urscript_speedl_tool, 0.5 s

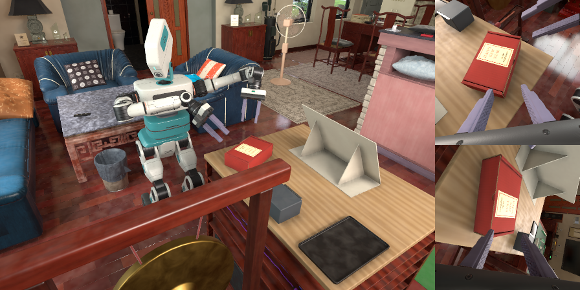R 28 671 1161, 71 56 -43, 43 -83 -37, 60. L 170 666 1317, -16 83 -53, -96 -2 27, 60. Base. Camera 1680, 0 53 85, 100 0 0

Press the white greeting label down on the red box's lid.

speedl(in_tool([-0.012, 0.020, -0.016, 0.03, 0.00, 0.01]), a=5) # right
rq_move(136) # right
speedl(in_tool([-0.070, -0.013, -0.087, 0.00, 0.07, 0.02]), a=5) # left
rq_move(135) # left
set_base([0.000, 0.000, 0.000])
